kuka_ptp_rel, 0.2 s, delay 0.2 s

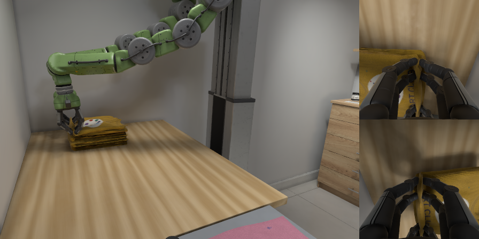R joints -11 51 7 22 149 102 -30, 632 -86 86, -9 -1 -100, -98 -17 9, 2, tips 20 -5 145, 18 13 145, -18 11 146, -18 -9 145. L joints -14 36 20 30 146 110 -12, 604 64 85, -9 -1 -100, 98 17 -9, 0, tips 16 6 146, 18 -10 147, -18 -11 146, -18 7 146. Torso joints 808. Base. Camera 463 1043 379, -29 -92 -26, -96 29 3

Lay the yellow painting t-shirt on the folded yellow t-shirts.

R: PTP_REL {A1 0.03, A2 -1.99, A3 1.80, A4 1.46, A5 -0.10, A6 0.39, A7 -0.15}
R: GRIP(56.9)
R: SET_thumb({thumb_x 0.4, thumb_y -6.2, thumb_z -1.0})
R: SET_index({index_x 0.0, index_y 6.6, index_z -0.2})
R: SET_middle({middle_x 0.0, middle_y 8.7, middle_z -0.5})
R: SET_ring({ring_x 0.0, ring_y -9.1, ring_z -0.7})
L: PTP_REL {A1 -0.09, A2 -1.12, A3 0.81, A4 1.02, A5 -0.26, A6 -0.21, A7 0.14}
L: GRIP(56.4)
L: SET_thumb({thumb_x 0.5, thumb_y 5.6, thumb_z 0.0})
L: SET_index({index_x 0.0, index_y -7.6, index_z -0.1})
L: SET_middle({middle_x 0.0, middle_y -8.1, middle_z -0.2})
L: SET_ring({ring_x 0.0, ring_y 9.2, ring_z -0.3})
